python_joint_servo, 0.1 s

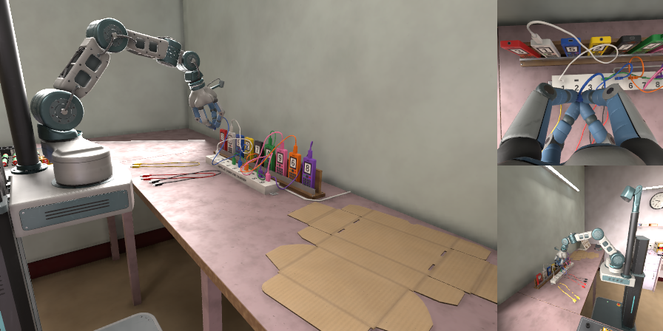R joints -100 89 32 79 7 48 142, 570 232 182, 37 -2 -93, -69 -67 -26, 7, tips 0 -17 155, 16 0 155, 0 8 151, -9 0 152. Torso joints 578. Base. Camera -42 -921 416, 54 79 -30, 83 -56 1
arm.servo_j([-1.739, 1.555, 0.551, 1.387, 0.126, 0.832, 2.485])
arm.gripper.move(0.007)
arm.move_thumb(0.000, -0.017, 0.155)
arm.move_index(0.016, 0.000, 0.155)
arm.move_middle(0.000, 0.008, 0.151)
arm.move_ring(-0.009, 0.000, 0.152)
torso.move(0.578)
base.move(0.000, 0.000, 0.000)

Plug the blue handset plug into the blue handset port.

arm.servo_j([-1.767, 1.564, 0.598, 1.398, 0.144, 0.605, 2.472])
arm.gripper.move(0.000)
arm.move_thumb(0.000, 0.010, 0.137)
arm.move_index(-0.024, -0.002, 0.122)
arm.move_middle(0.000, -0.023, 0.125)
arm.move_ring(0.022, 0.000, 0.125)
